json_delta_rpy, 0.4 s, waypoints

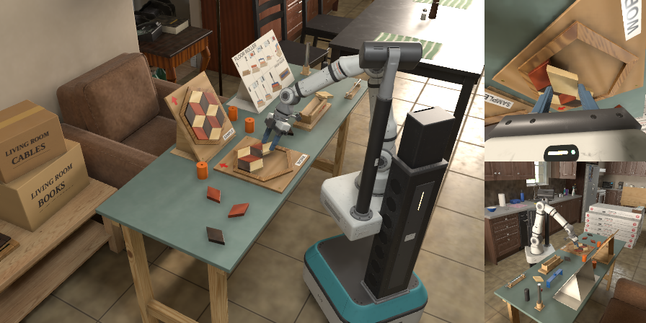R 295 397 68, -7 43 -90, -99 -16 0, 50. Base. Camera -1179 1068 1179, 75 -28 -60, -35 -94 0

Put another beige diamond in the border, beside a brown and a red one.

{"arm": {"position": {"x": -0.7, "y": 0.1, "z": -3.5}, "rotation": {"roll": 0.0, "pitch": 0.0, "yaw": -0.1}, "grip": 0.37}, "base": {"forward": 0.3, "left": 0.0, "turn_left": 0.0}}
